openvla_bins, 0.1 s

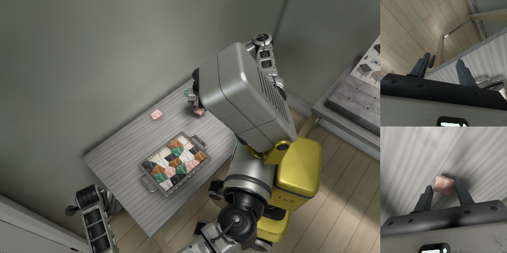R 45 -88 1162, 0 57 82, -100 1 -1, 49. L -287 324 852, 0 58 81, 3 -81 58, 59. Base. Camera 1766, 0 -58 -82

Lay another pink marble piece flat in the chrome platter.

122 145 116 128 108 102 91 128 128 128 128 128 128 136 128 128 128
